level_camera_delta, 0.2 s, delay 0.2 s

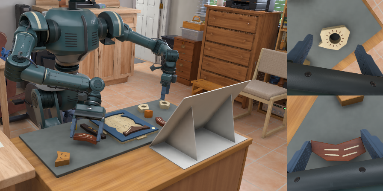R -183 576 1064, -9 78 -62, -99 -1 14, 94. L 149 552 1529, -6 100 2, 30 0 95, 82. Base. Camera 633, 2 35 94, 100 -7 0

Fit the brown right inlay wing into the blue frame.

R511497524501465501490 L500500500
